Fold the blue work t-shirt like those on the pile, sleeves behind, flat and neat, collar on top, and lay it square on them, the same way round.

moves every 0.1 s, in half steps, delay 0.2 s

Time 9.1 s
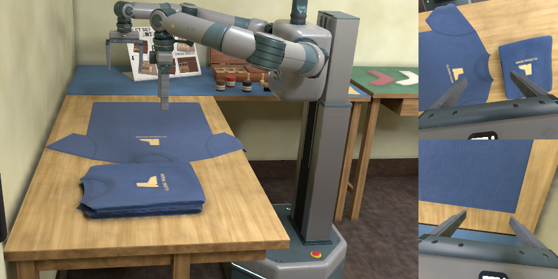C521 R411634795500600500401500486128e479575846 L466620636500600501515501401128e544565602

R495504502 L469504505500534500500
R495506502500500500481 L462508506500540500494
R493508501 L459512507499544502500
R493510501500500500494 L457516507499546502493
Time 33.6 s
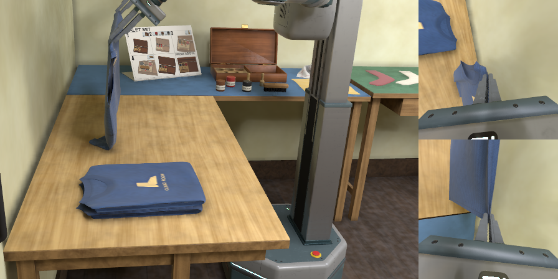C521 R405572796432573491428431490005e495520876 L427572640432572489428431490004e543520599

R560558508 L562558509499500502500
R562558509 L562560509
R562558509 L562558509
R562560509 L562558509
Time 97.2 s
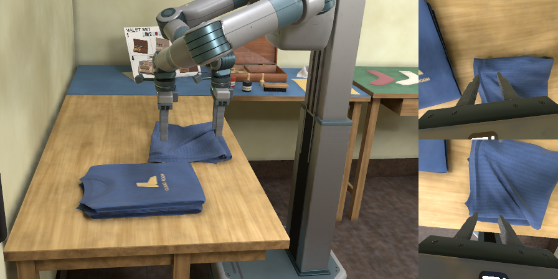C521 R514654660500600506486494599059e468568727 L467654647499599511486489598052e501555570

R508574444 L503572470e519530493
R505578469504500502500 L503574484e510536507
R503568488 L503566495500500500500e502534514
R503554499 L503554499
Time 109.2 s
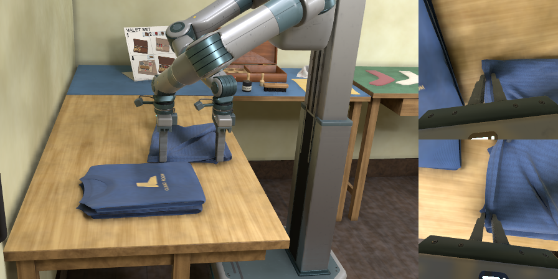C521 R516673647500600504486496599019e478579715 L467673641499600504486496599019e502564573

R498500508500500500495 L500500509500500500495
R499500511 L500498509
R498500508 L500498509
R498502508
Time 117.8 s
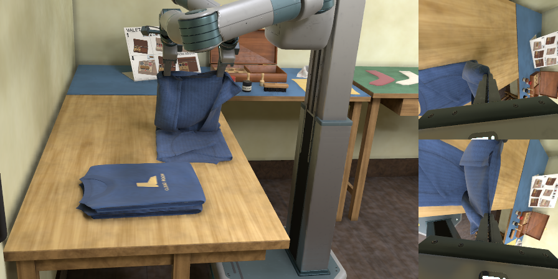C521 R514609702491577563489436576003e464525714 L465609695492580560489439579004e495549574

R489494594518500504500 L491492595512500503500
R489496594514500502500 L491494595
R489498594513500501500 L491498595506500501500
R490498592513500501500 L491498595506500501500
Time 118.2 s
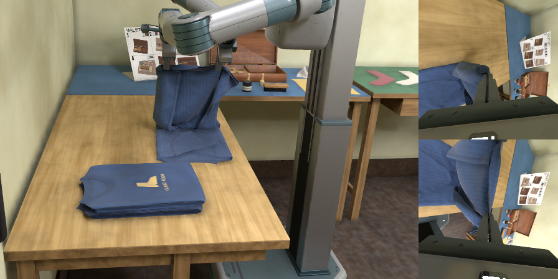C521 R512607717490569572490428568003e462524719 L463607710491574566490433574004e491553584

R492498593513500501500 L490498592506498501500
R491498591513500501500 L491498591506498501500
R492498583510500502500 L492496584505500503500
R492498574508500502500 L492496574505500503500
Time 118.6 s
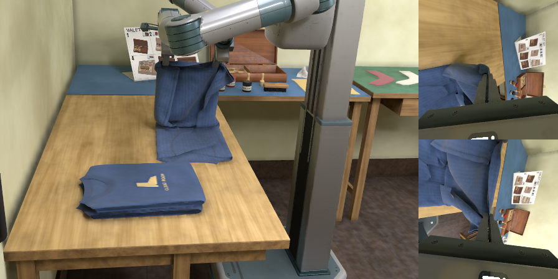C521 R510607732490564576491423563003e460525727 L461607725491572569490431571004e486556596

R495498559506500501500 L495498559
R498498543506500501500 L498498543
R501498527 L499498526
L500496513502500501500
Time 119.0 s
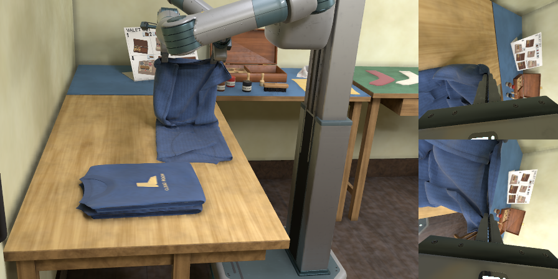C521 R508607744489560579492420560003e458525735 L460606738491570571490429570004e483558607

hold
L502498501
hold
hold
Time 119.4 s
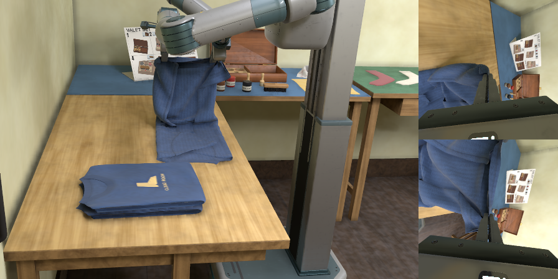C521 R508607748489559580492419558003e458525737 L459606741490570571490428569004e482559610

hold
R503498499
L504498497
hold
L504498497
R503498499
hold
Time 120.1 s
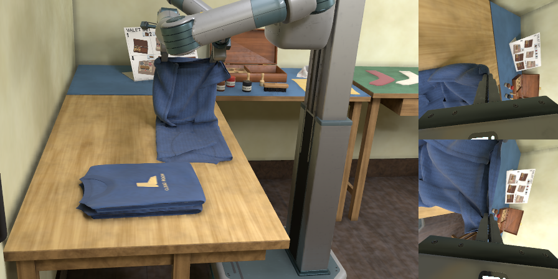C521 R508607748489559580492419558003e458525737 L459607741490570571490428569004e482559610

R503498499
hold
B500496500
B500484500
B500468501
B500456501
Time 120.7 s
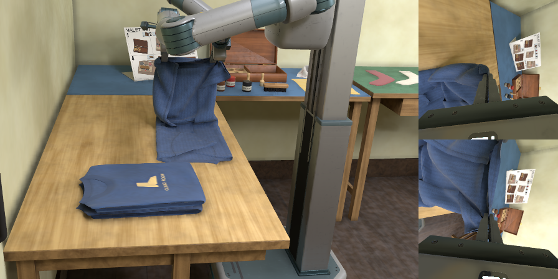C521 R508606748489559580492419558003e458525738 L459606741490570571490428569004e482559610

B499452500
L502500510 B499458499
B500471500
B500488500
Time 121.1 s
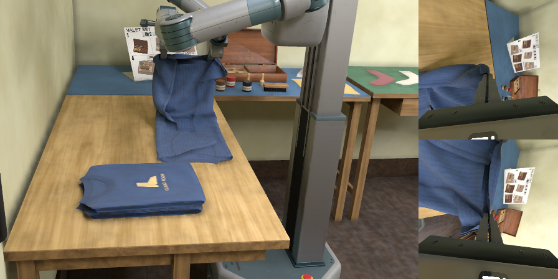C521 R506607765489559580492419558003e455525755 L457607758490570571490428569004e480559627

hold
hold
L504498500502500501500
hold
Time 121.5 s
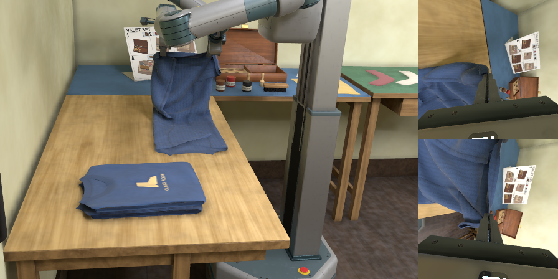C521 R505607773489559580492419558003e454525761 L456607766490570571490429569004e479559634

hold
hold
hold
L503496493
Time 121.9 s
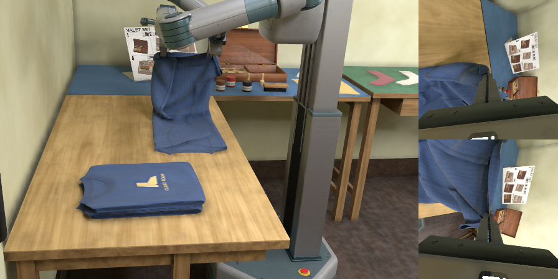C521 R505607772489559580492419558003e454525761 L456607765490569571491428569004e479559634

hold
hold
hold
hold
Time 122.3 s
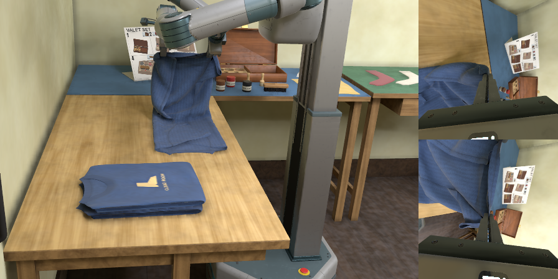C521 R505607772489559580492419558003e454525762 L456607765490569571490428569004e479559634

hold
R503498499 L503498499
R504498497 L504498497 B500499500
R503498493 L503498493 B500497500
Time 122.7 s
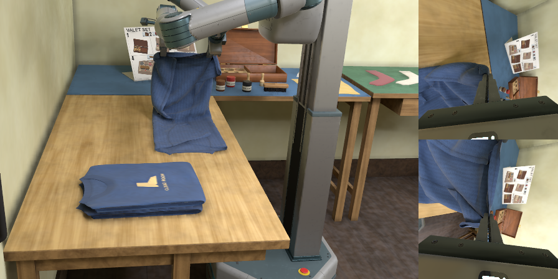C521 R505607772489559580492419558003e454525762 L456607765490569571490428569004e479559634

R504498491 L504498491 B500496500
R505500489 L505498489 B500495500
R504500486 L504498486 B500493500
R505498480 L506498483 B500492500
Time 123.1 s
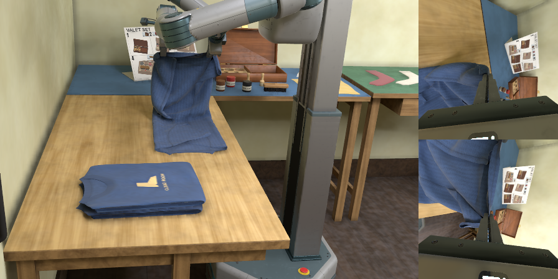C521 R505606772489559580492419558003e454525762 L456607765490569571490428569004e479559634

R506498478 L506498478 B500491500
R506498477 L507498475 B500490500
R506498472 L506498472 B500489500
R505500469 L507498470 B500488500
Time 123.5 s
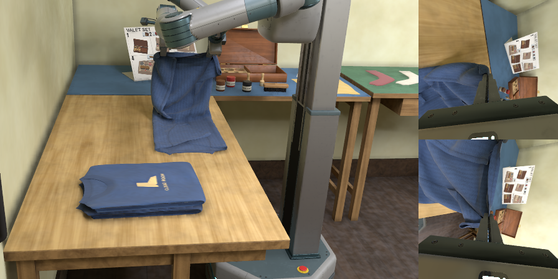C521 R505606773489559580492419558003e454525762 L456607766490569571490428569004e479559635

R506500468 L506498468 B500487500
R507500466 L505500465 B500487501
R508498464 L508498464 B500486500
R508498460 L508498460 B500485500
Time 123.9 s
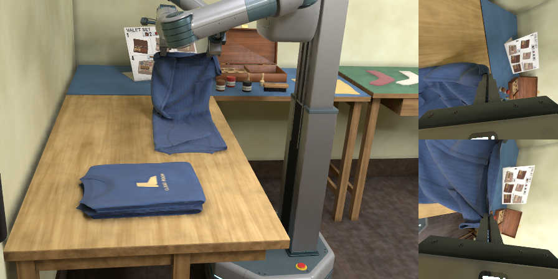C521 R505607773489559580492419558003e454525763 L456607766490569571490428569004e480559635

R508498460 L508498460 B500484500
R508500460 L508498460 B499484500
R509500458 L510498460 B499484500
R511498457 L509498458 B500484500
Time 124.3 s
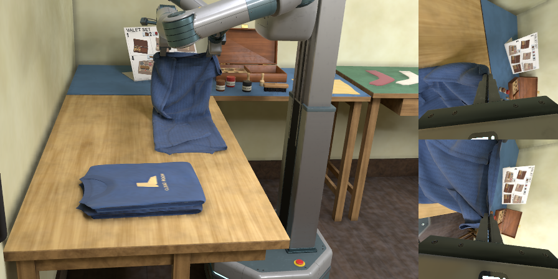C521 R504606773489559580492419558003e455526764 L456607766490569571490428569004e481559635

R509498456 L509498456 B500483500
R507498457 L508500455 B500483500
R509498458 L509500458 B500483501
R509498458 L509498458 B500484501
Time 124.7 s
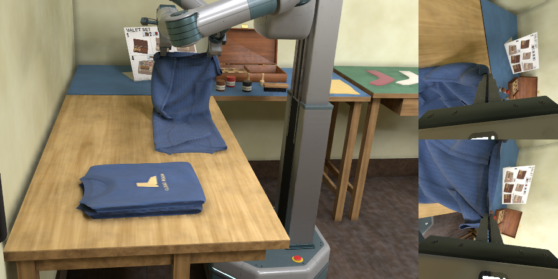C521 R505606773489559580492419558003e456526766 L456606766490569571490428569004e483558636

R509500458 L509498458 B500484500
R509500458 L509498458 B500484500
R508500460 L508498460 B500484500
R508498464 L509498462 B500485500
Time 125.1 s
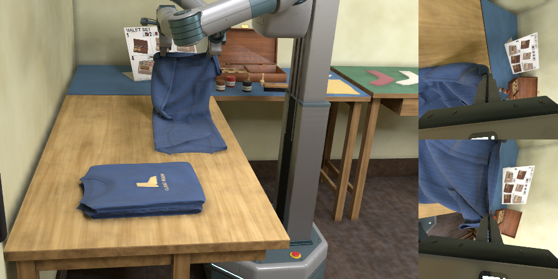C521 R505606773489559580492419558003e457526767 L456607766490569571490428569004e486557636

R508498464e510508478 L508498464 B500486500
R507498466e508510482 L507498466 B500487500
R506500468 L506498468 B500488500
R507500470 L507498470 B500489500
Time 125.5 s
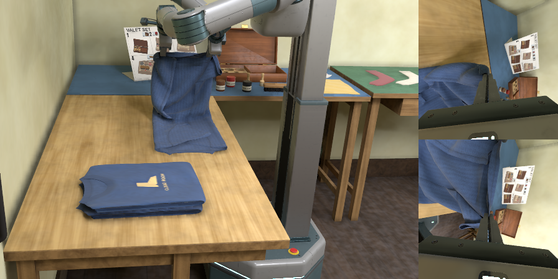C521 R505606773489559580492419558003e458527769 L456607766490569571490428569004e488556637

R506500474 L507498475 B500490500
R506498477 L506500477 B500491500
R506498478 L507500481 B500491500
R504498482 L504500482 B500493500
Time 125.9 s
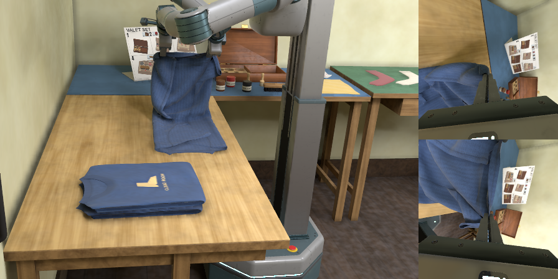C521 R505607772489559580492419558003e459528770 L456606765490569571490428569004e491556637

R504498486 L504498486 B500494500
R503498488 L503498488 B500496500
R504498491 L504498491 B500497500
B500498500
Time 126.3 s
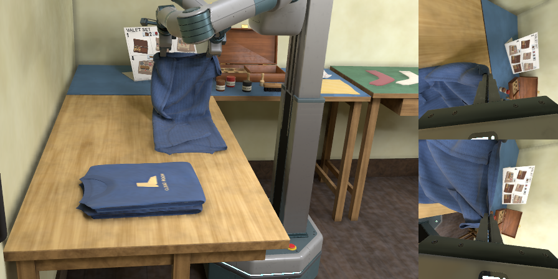C521 R505607772489559580492419558003e460528771 L456607765490569571490428569004e492555638

hold
hold
hold
hold
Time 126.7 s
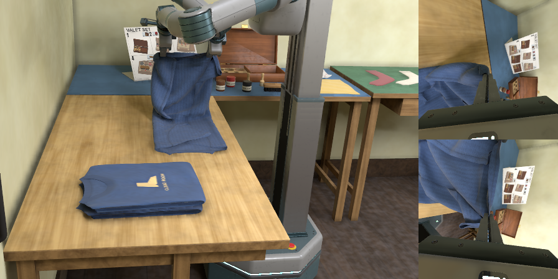C521 R505606772489559580492419558003e460528771 L456607764490569571490428569004e493555638

R501502507496500500500 L501500507496500500500
R501504512489500499500 L500504513489500499500
R501510522483500499500 L499508522483500499500
R500516529478500496500 L499516530477500498500
R498524539469502495500 L497522540469500496500
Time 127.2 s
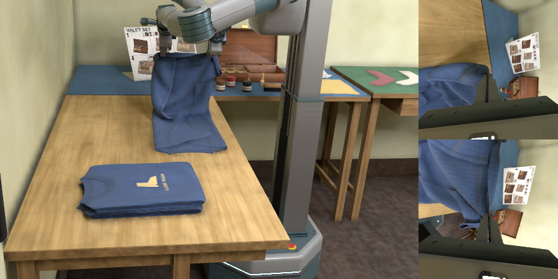C521 R505607772489560579492420560003e459528772 L456607765490571570490429570004e492554639

R498532543465502495500 L498530547463500494500
R497538549460502495500 L496536551460500495500
R498542552459500494500 L496540551458500496500
R498546552459500494500 L495546553460500497500
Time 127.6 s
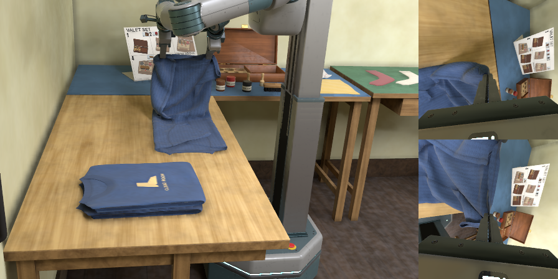C521 R504610777490572569490430571003e454527783 L455610770492580559489441580004e483551650

R498550552460500495500 L496548551462500496500
R498550547465500495500 L497550549466500497500
R498546541469500495500 L498544541470500497500
R498536532475500497500 L498536532477498498500
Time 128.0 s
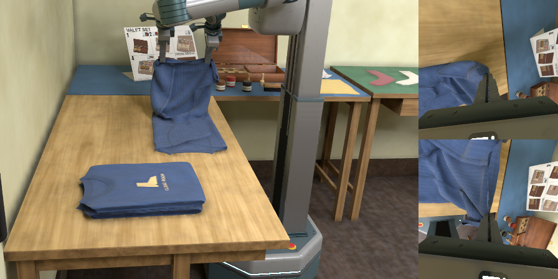C521 R503618785493586551488448585003e449528801 L454618779495592540487460591004e472547669

R500526524481500498500 L501526522483498499500
R501516512 L500516513
L502506505496500500500
R504502502
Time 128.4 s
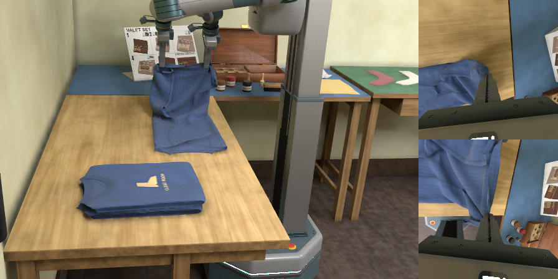C521 R502625791495593537487462592003e447532817 L453625785496597526487474596004e468547684

hold
R503498499
hold
hold
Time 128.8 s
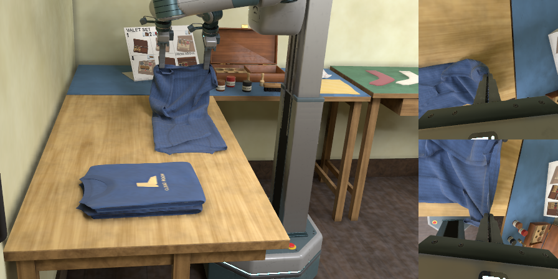C521 R502626792495593536487464592003e447533820 L453626785496597524486476596004e468547686

L503498499
R502498496 L503498495 B500500498
R501498494500498500500 L501498487500498500500 B500500495
R499498488500496500500 L499498482500496500500 B500500491
R498498486500494500500 L498498475498494499500 B500500488
R496500480500492500500 L496498470498492499500 B500500486
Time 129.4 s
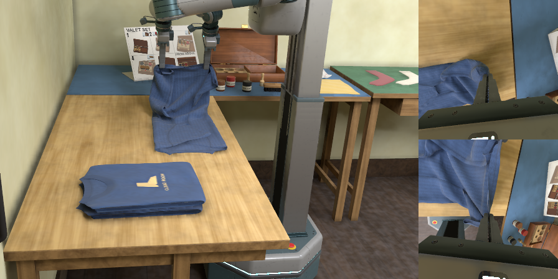C521 R502626792495593536487464592003e447533820 L453626786497597524487476596004e467547687

R495500478500492500500 L497498463500492500500 B500500484
R495498473499490502500 L497498459500490500500 B500500482
R494498471499490502500 L496498452500490500500 B500500481
R495498469500490500500 L497498450500490500500 B500500480
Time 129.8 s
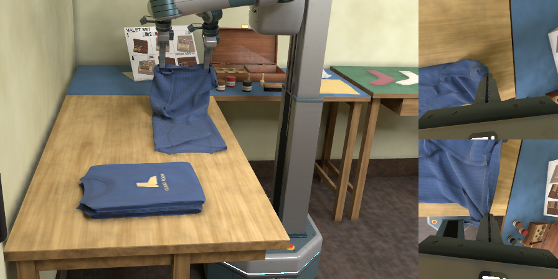C521 R502626793496593536488464592003e449533823 L453626786497597524487476596004e465547687

R493498468500488500500 L494500446500488500500e509492453 B500500478
R493498468498488499500 L496500447500488500500e509494451 B500500477
R491498467497488501500 L494498446497488501500 B500500477
R491500467500488500500 L495498445497488501500 B500500478
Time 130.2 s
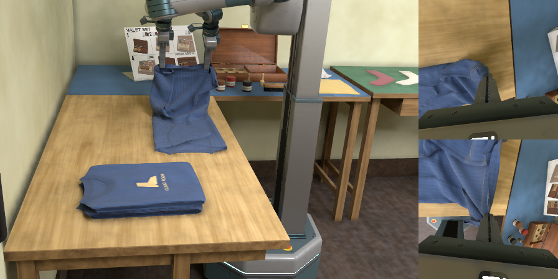C521 R503626793496593536488464592003e453532826 L454626786497597524488476596004e461546687

R491498467500488500500 L494498446498488499500 B500500479
R493498468500488500500 L496498447500488500500 B500500479
R494498471500488500500 L496498452500490500500 B500500480
R495498473500490500500 L496498456500490500500 B500500483
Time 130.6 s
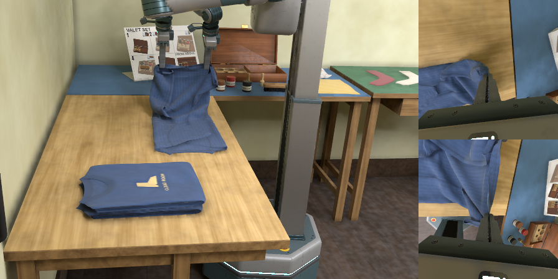C521 R502626793496593536488464593003e457532830 L453626786497597523488476596004e457545687

R496500476499492502500 L496498461500492500500 B500500485
R497500479499492502500 L497498468500492500500 B500500487
R497498483 L499498473500494500500 B500500490
R499498488500496500500 L500498480500494500500 B500500493
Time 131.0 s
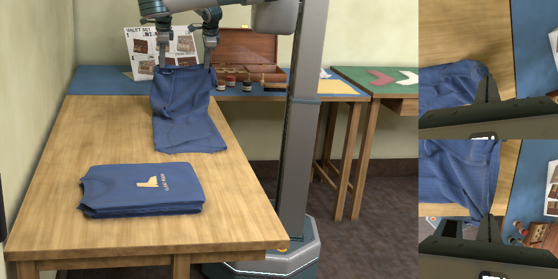C521 R502626792495593536488464592003e460531832 L453626786497597524487476596004e454545687

R499498493 L500498487 B500500495
R500498496500498500500
hold
hold
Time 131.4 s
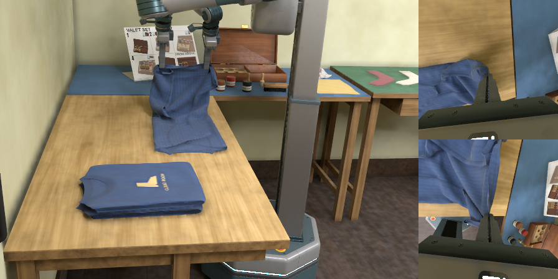C521 R502626792495593536488464592003e462531832 L453626785497597524486476596004e453545686

hold
hold
hold
R503504508496500500500 L501504507498500499500
R501510516494500499500 L501510516496500500500
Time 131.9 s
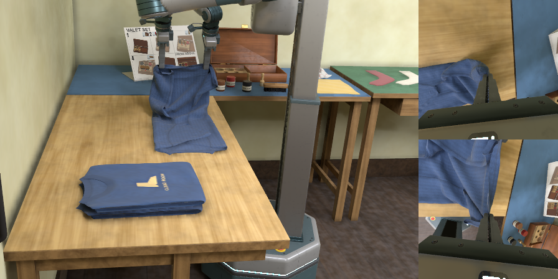C521 R502626792495593536487464592003e462531832 L453626785497597524486476596004e453545686

R501518527487500499500 L501518527492500498500
R498526537484500497500 L498526537489500499500
R497536545478500496500 L499534546487500499500
R496544551475500497500 L496542551485500500500
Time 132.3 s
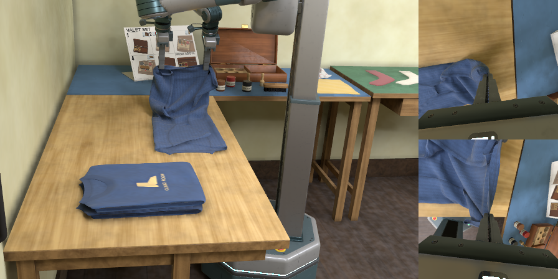C521 R502628794495595532487468594003e462532836 L453628787497598522486478597004e452546689

R497548554471500495500 L497546554485500500500
R496550556470500497500 L497550554482500501500
R497552554473500496500 L496552551482500501500
R498554552475500497500 L496554551483500499500
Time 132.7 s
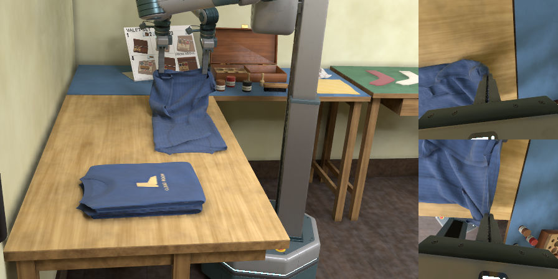C521 R501635802498598518486482597003e465536855 L452635795499599514486486598004e451549702

R497556549477500498500 L497556549483500499500
R496558547479500497500e579546620 L496558547485500500500
R496560547483500499500e579548610 L496560547485500500500
R495562544483500499500e587556602 L497560545485500500500
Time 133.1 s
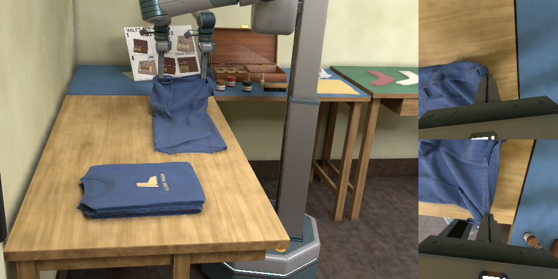C521 R500644810500600504486496599003e475541878 L451644804500600504486496599004e452553718

R496562542485500500500e589554594 L496562542485500500500
R496564542483500499500 L497562540485500500500
R497564540485500500500 L498564539485500500500
R496564538485500500500e571532557 L498564537486500498500
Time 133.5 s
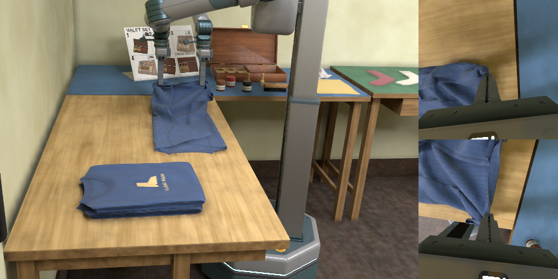C521 R499654818501600495486505599003e488550895 L450654811501600495486506599004e456558733

R498560532487500499500e568536549 L499560530487500499500
R498554528487500499500 L499552526489500499500
R499542522 L499540522491500500500
R500532515493502501500 L500530515
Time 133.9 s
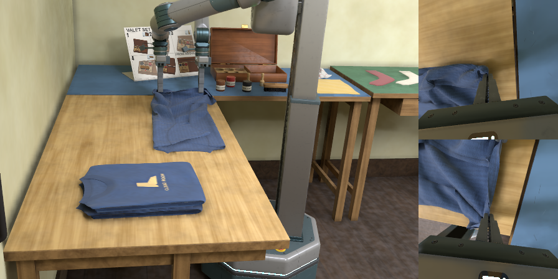C521 R498665824502599487486513598003e500556905 L449665817502599486486514598004e463565747

R501518507 L499518506
R501508503497500501500
hold
R501500498
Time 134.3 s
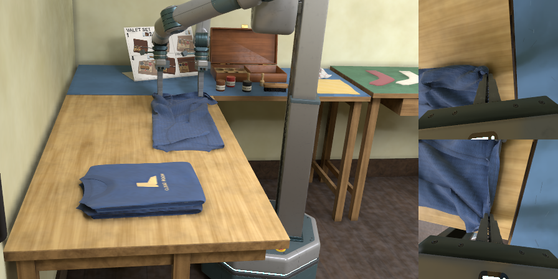C521 R498670827502599483487517598003e506559909 L449670820503599483486517598004e469569756

L503498499
hold
hold
R501498498500500500523 L501498498500500500523
hold
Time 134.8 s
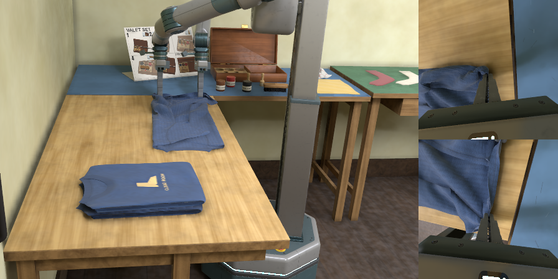C521 R497670827502598483486518597003e506559909 L449670820502599483486517598004e469569756

hold
hold
R504498497
hold
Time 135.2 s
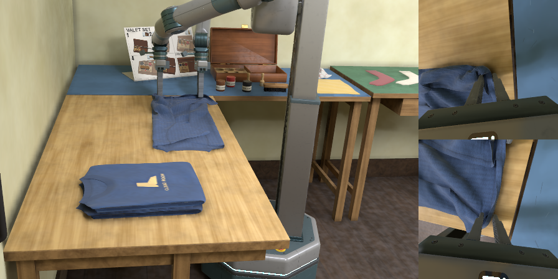C521 R497670827502598483486518597026e506559909 L448670820502599483486517598027e469569756

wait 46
R500498504 L502496505
R499496513 L500496513502500501500
R496494527 L499494526504500502500
R497490536502500501503 L497490534506500501503
R498476539506500501500 L497474536510500502500
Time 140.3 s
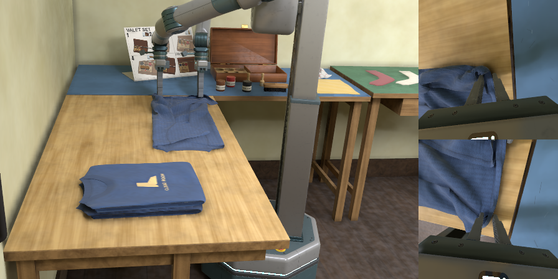C521 R497670828502598482486518597026e507558910 L448670821502599483486517598027e470569757

R497458534511500501500 L497456534514500502500
R499444522514500502500e492460507 L497442521516500503500e468466474
R498436510514500502503 L498436508516500503503
R500434496513500501500 L496434494514500502500
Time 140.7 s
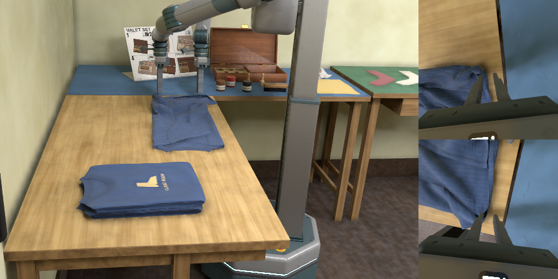C521 R497666834502599486486515598029e509554913 L447666827501599489486511598030e470568759

R500436487513500501500 L495434487513500501500
R500442480511500501500 L492440479509500500500
R499452478509500500500 L492450474507500499500
R499462478506500501500 L494462475504500500500
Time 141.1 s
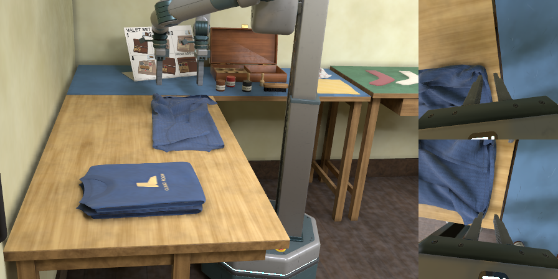C521 R496656834501600493486507599032e506549913 L446656827500600497486503599033e463562751

R500474480 L497474479504500500500
R502484486 L498484486
hold
hold
